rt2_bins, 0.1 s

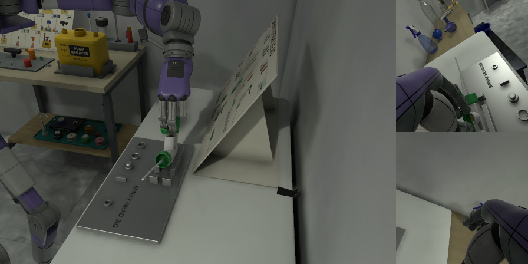R 520 -185 417, 0 0 -100, 100 0 0, 96, tips 15 -12 123, 21 106 124, 4 106 125, -13 107 122. L 590 169 112, 0 -1 -100, -48 88 -1, 13, tips 15 -33 125, 23 -60 125, 6 -62 126, -10 -40 66. Camera 950 -343 508, -41 72 -56, 86 51 3

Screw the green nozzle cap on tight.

0 128 128 128 128 128 128 0 128 128 128 128 128 128 128 128 128 128 128 128 128 128 128 128 128 128 194 128 128 128 129 127 128 128 128 128 128 128 128
